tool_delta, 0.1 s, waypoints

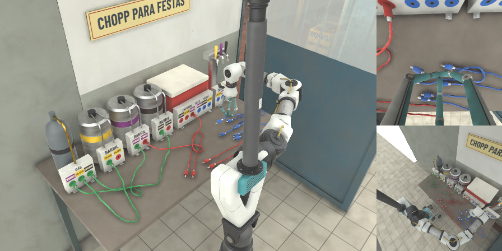R 245 1100 1541, 0 100 0, 97 0 24, 2, tips 0 -5 200, 4 2 200, -10 7 200. Base. Camera 1973, 0 61 79, 100 -1 0

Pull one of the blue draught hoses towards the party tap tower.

R542523512500501493512t500516494i481490491m520486491 B500500500
